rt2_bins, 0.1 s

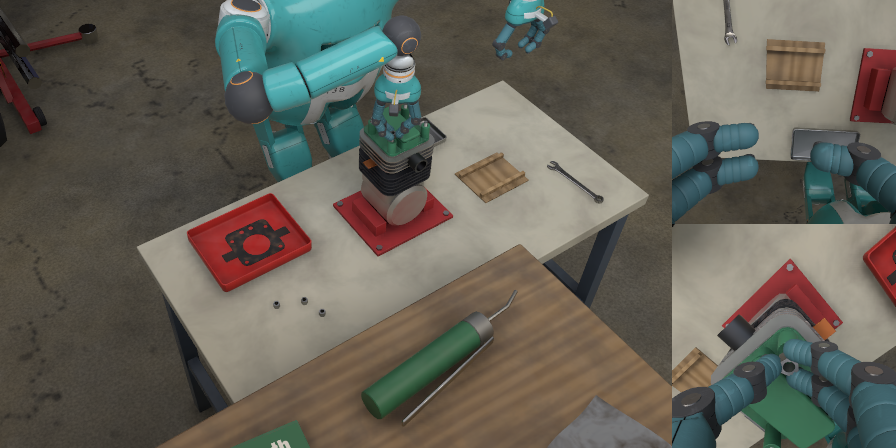R 438 -93 308, -1 0 -100, -65 -76 0, 1, tips 0 -10 146, 12 8 146, -12 9 147. L 423 248 351, 1 0 -100, -1 -100 0, 32, tips 0 25 129, 12 -24 130, -12 -24 130. Base. Camera 1367 -857 1374, -55 37 -75, 56 83 -1

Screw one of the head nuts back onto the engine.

0 128 128 126 128 128 128 255 128 128 128 128 128 128 128 128 128 128 128 128 128 128 128 191 128 128 128 128 128 128 128 128 128 128 128 128
